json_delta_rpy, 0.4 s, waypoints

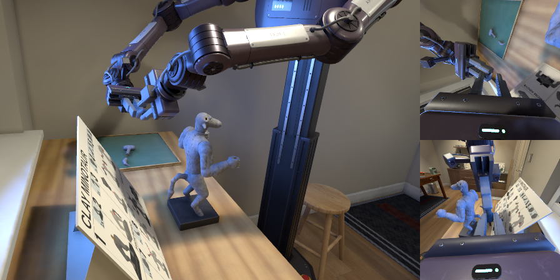R 531 -227 255, 34 91 -23, 94 -31 14, 14. L 533 -197 268, -11 -79 -60, 21 57 -79, 27. Base. Camera 1006 368 474, -76 -55 -36, -61 79 8

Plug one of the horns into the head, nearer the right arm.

{"right": {"position": {"x": 0.1, "y": 0.0, "z": 0.0}, "grip": 0.00}, "left": {"position": {"x": -0.1, "y": 0.1, "z": -0.2}, "rotation": {"roll": 0.0, "pitch": -0.1, "yaw": 0.1}, "grip": 0.00}, "base": {"forward": -0.1, "left": -0.1, "turn_left": 0.0}}
